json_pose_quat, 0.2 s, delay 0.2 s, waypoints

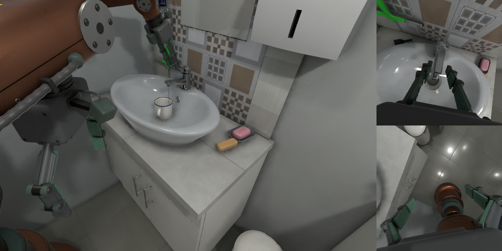R 509 31 251, 0 0 -100, 0 -100 0, 138. L 623 637 274, 32 32 -89, 71 -71 0, 44. Camera 694 -196 553, 2 80 -60, 100 2 5
{"right": {"position": [0.509, 0.031, 0.251], "rotation": [0.001, -1.000, -0.001, 0.001], "gripper": 0.138}, "left": {"position": [0.623, 0.637, 0.274], "rotation": [0.091, -0.898, -0.372, -0.216], "gripper": 0.044}}

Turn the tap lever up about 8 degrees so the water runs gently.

{"right": {"position": [0.509, 0.031, 0.252]}, "left": {"position": [0.588, 0.603, 0.319], "rotation": [0.092, -0.898, -0.372, -0.217], "gripper": 0.087}}
